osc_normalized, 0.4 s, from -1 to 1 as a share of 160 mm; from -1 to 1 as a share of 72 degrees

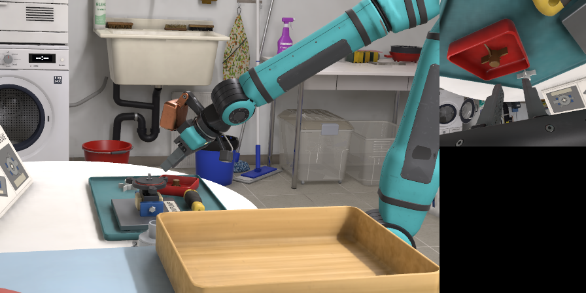R 516 -216 788, 53 -42 -73, 62 78 0, 29. Camera 874 1430 1217, -27 -94 -22, -96 27 5

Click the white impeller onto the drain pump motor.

[0.266, -0.075, -0.030, -0.005, -0.004, 0.011, 0.47]
